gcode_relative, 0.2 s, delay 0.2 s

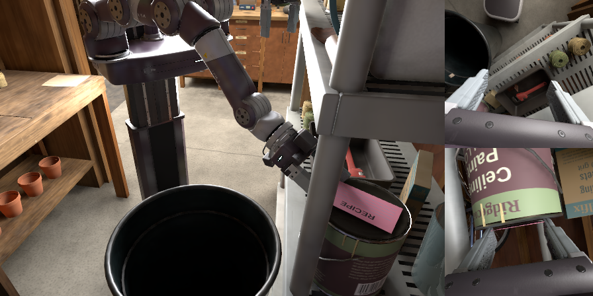R 760 6 198, 86 24 -45, -26 96 0, 75. L 350 222 393, 0 0 -100, 0 100 0, 94. Camera 1012 -427 583, -69 47 -55, 57 82 -1

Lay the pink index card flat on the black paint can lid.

T1 G91 G1 X0.0 Y0.0 Z0.0 A0.0 B0.0 C0.0 S94.0
